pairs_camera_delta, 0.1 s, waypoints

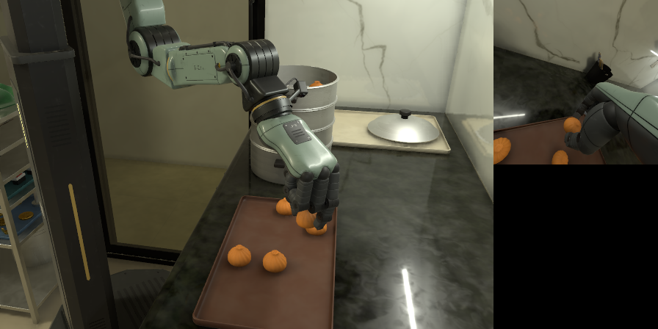R 101 80 750, 2 91 41, 58 32 -74, 17, tips 20 30 148, 20 81 150, 8 53 79, -13 50 71. Base. Camera 1336, 0 -90 -44

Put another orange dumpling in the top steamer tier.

position x=+4 y=-88 z=+53 rotation rx=+0.3 ry=-6.8 rz=-3.0 grip=-14 thumb thumb_x=+0 thumb_y=+7 thumb_z=-2 index index_x=+1 index_y=-7 index_z=-2 middle middle_x=+0 middle_y=+1 middle_z=-1 ring ring_x=+0 ring_y=+1 ring_z=-1 | base forward=+0 left=+0 turn_left=+0.0
